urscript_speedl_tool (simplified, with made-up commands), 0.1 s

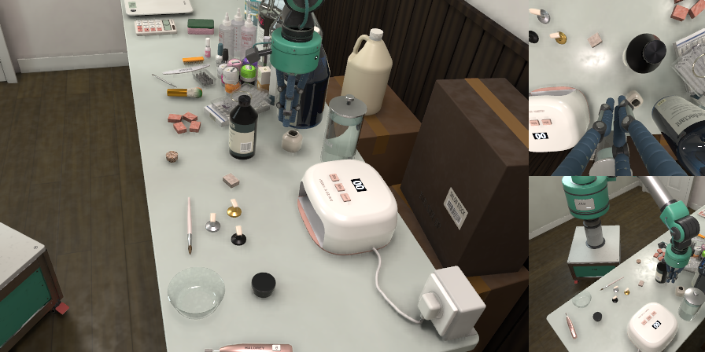R 91 617 911, 0 100 0, -81 0 59, 10. Camera 746, 4 66 75, 100 -6 0

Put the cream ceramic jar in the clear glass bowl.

speedl(in_tool([-0.025, 0.006, 0.005, 0.00, 0.00, 0.13]), a=5)
rq_move(154)
